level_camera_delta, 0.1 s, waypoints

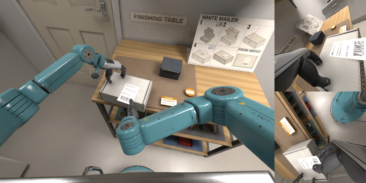R -26 483 274, -11 17 98, -4 98 -17, 26, tips 15 26 125, 21 67 125, 4 68 125. L -110 506 451, 1 100 0, -84 1 -54, 56, tips 15 -10 124, 21 -82 125, 4 -81 125. Base. Camera 1408, 0 81 58, 100 0 0

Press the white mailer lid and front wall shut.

R499503501500501500499t500500500i500500500m500500500 L499505502499499501505t500500500i500496500m500493502 B500500500
